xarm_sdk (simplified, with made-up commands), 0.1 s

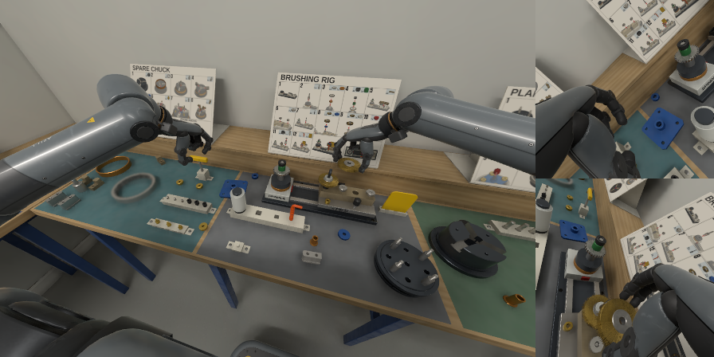R 627 -107 1066, -1 -1 -100, 57 82 -2, 64, tips 17 5 124, 27 86 125, 6 86 125, -13 42 57. L 500 340 1088, 0 1 -100, -98 18 0, 21, tips 17 -20 108, 26 -72 109, 6 -44 75, -13 -40 67. Base. Head 15 42. Camera 131 22 1399, 72 19 -67, 26 -97 0
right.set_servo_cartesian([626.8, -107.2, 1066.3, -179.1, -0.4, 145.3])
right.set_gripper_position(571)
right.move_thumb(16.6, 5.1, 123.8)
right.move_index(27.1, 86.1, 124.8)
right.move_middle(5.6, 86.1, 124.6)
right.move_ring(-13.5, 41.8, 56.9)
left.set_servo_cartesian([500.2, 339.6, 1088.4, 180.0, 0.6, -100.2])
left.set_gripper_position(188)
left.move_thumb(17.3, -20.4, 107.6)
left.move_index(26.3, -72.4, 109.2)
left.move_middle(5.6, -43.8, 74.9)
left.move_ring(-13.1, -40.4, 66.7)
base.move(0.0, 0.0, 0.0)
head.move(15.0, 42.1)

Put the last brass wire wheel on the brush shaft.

right.set_servo_cartesian([635.1, -71.8, 1060.1, -179.1, -0.4, 150.3])
right.set_gripper_position(440)
right.move_thumb(17.7, 25.9, 122.6)
right.move_index(26.2, 74.8, 124.5)
right.move_middle(5.6, 75.0, 123.1)
right.move_ring(-13.2, 41.1, 57.4)
left.set_servo_cartesian([500.2, 339.6, 1088.9, 180.0, 0.6, -100.2])
left.set_gripper_position(192)
left.move_thumb(17.4, -20.4, 107.6)
left.move_index(26.6, -72.5, 109.1)
left.move_middle(5.6, -43.4, 74.0)
left.move_ring(-13.3, -40.3, 66.8)
